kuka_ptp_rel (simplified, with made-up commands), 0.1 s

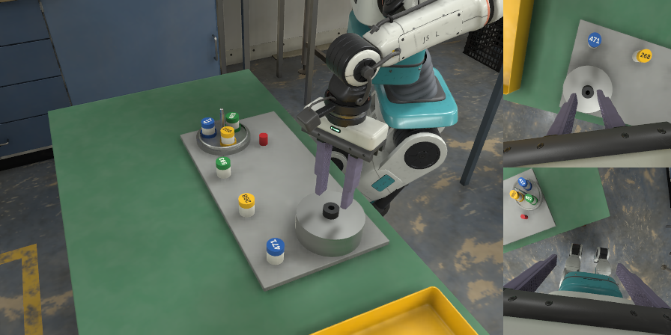R joints 139 5 -89 89 -41 96 -93, 282 45 325, 0 0 -100, 0 -100 0, 128. L joints 37 125 -56 96 117 -75 28, 221 638 112, 1 -1 -100, 79 -61 1, 43. Torso joints 277. Camera 316 1243 664, 7 -77 -63, -100 -7 -2

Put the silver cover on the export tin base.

; hold
